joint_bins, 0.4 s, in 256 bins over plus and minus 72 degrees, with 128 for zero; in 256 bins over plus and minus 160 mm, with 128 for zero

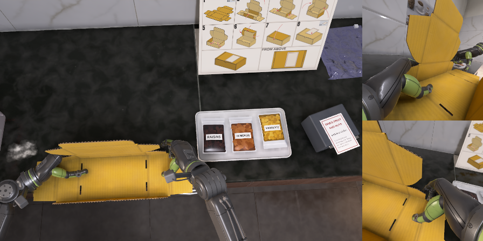R joints 48 31 -42 79 63 -56 28, 607 -115 890, -8 53 -85, 99 14 0, 50, tips 15 2 125, 15 91 126, 6 44 74, -10 40 66, -22 39 60. L joints 24 26 -18 72 113 -43 -38, 577 134 868, 14 -86 -49, -87 13 -48, 40, tips 25 -23 124, 21 -79 126, 4 -77 125, -13 -71 122, -27 -74 109. Torso joints 419. Base. Camera 404 -177 1842, 33 2 -94, 9 -100 1

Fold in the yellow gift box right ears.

123 132 122 155 104 118 152 134 128 128 128 128 128 128 128 128 128 128 128 128 128 128 128 128 128 128 128 128 128 128 121 128 128 128 128 128 128 128 128 128 128 128 128 128 128 128 128 128 128 128
